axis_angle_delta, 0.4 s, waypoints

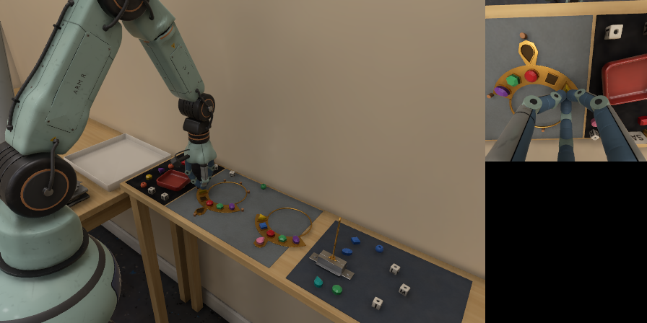R 363 172 36, 0 0 -100, 12 99 0, 1, tips 0 -8 147, 8 5 147, -7 4 147. Camera 93 -640 608, 39 77 -50, 89 -45 0

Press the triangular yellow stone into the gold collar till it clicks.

position: 0.0 0.0 -0.2; rotation: -0.47 -0.86 -0.21 0.7; gripper: 0.0; thumb: 0.0 0.7 -0.2; index: -0.7 -0.4 -0.3; middle: 0.7 -0.4 -0.3
